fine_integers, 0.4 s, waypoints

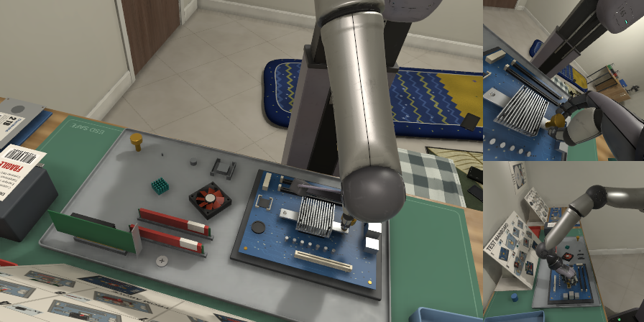R 486 -138 871, 0 0 -100, -84 54 0, 21, tips 12 23 105, 20 56 106, 5 57 106, -8 34 56. Base. Camera 832 -347 1361, -69 4 -73, 0 100 6
48605,-13826,87097,15123,-27522,-7,2134,1250,2254,10486,1975,5636,10577,518,5661,10572,-847,3361,5556,0,0,0

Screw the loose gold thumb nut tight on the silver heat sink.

48528,-13836,87049,5313,-30947,-37,185,1556,5300,9173,1775,3874,9960,418,4016,9859,-847,3361,5257,2,12,3
